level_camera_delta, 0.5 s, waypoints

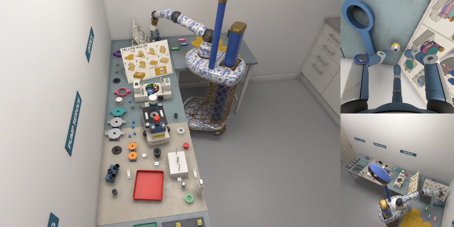R -180 1211 2163, -14 98 14, -99 -15 6, 38, tips 0 -27 146, 23 13 147, -24 13 147. Base. Camera 2093, 0 75 66, 100 0 0

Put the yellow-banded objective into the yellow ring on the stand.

R500548503500500500501t500500500i500500500m501500500 B500500500
